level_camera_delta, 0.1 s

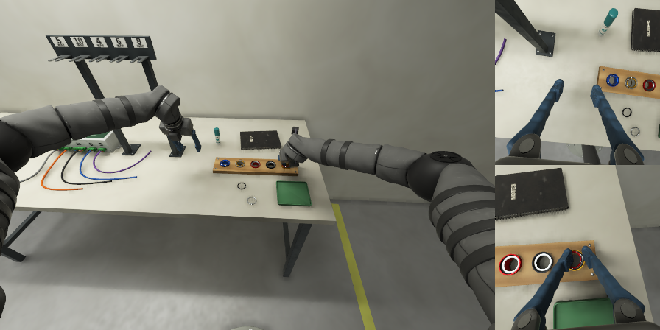R 183 589 643, 8 79 61, 99 -11 1, 20. L -235 487 619, 3 92 38, 100 0 -7, 60. Camera 1431, 0 69 73, 100 0 0

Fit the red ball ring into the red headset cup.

R493498499500499511501 L500500500
